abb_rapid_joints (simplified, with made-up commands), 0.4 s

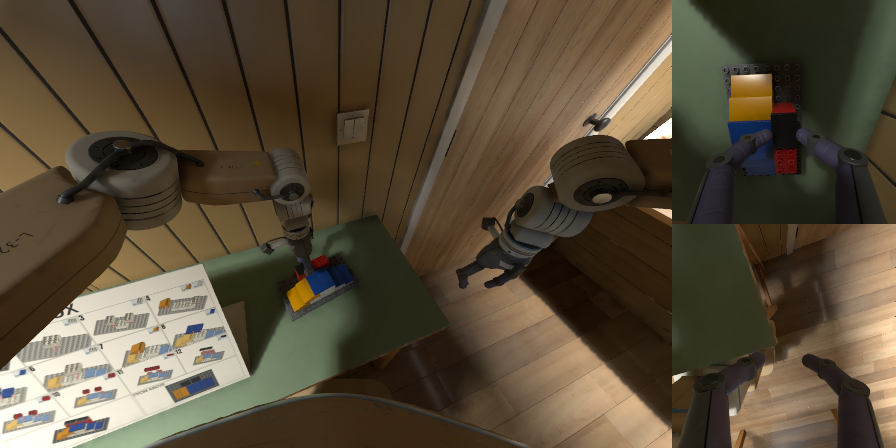R joints 109 49 -120 118 -70 3 -113, 338 -325 152, 0 0 -100, 0 -100 0, 42, tips 0 -30 146, 0 29 146. L joints 90 -2 -113 65 -69 9 9, 430 88 87, 0 0 -100, 87 49 0, 27, tips 0 22 146, 0 -21 146. Torso joints 559. Base. Head 0 48. Camera 98 -2 626, 67 0 -75, 0 -100 0
T_ROB_R: MoveAbsJ [108.8,48.5,-120.0,118.2,-70.0,2.8,-112.9], v10, fine, tool0;
T_ROB_R: g_MoveTo 41.8;
T_ROB_R: Set_thumb [0.0,-29.6,146.4];
T_ROB_R: Set_index [0.0,28.8,146.1];
T_ROB_L: MoveAbsJ [90.2,-2.0,-112.8,65.4,-69.0,8.5,8.7], v10, fine, tool0;
T_ROB_L: g_MoveTo 26.7;
T_ROB_L: Set_thumb [0.0,22.5,146.0];
T_ROB_L: Set_index [0.0,-20.8,146.1];
Set_torso [558.7];
Set_base [0.0,0.0,0.0];
Set_head [-0.1,47.9];

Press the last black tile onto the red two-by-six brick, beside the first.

T_ROB_R: MoveAbsJ [109.0,48.5,-120.0,118.3,-70.1,2.9,-112.9], v10, fine, tool0;
T_ROB_R: Set_index [0.0,28.5,146.1];
T_ROB_L: MoveAbsJ [94.5,-0.3,-112.0,72.0,-70.1,10.0,12.8], v80, fine, tool0;
T_ROB_L: g_MoveTo 39.0;
T_ROB_L: Set_thumb [0.0,28.5,146.3];
T_ROB_L: Set_index [0.0,-27.4,146.6];
Set_torso [557.7];
Set_base [0.0,-0.1,0.0];
Set_head [-0.1,48.1];
